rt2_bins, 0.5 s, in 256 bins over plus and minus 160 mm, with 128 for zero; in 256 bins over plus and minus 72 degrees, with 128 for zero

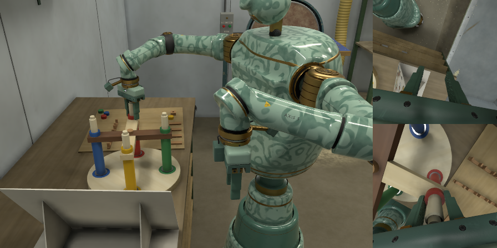R 467 -285 206, 1 0 -100, 41 -91 0, 37. L 376 372 295, -1 1 -100, 31 95 1, 44. Base. Camera 685 926 769, -30 -84 -45, -94 35 -2

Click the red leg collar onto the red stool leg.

0 128 128 133 128 128 128 255 128 128 128 128 128 128 152 128 128 128
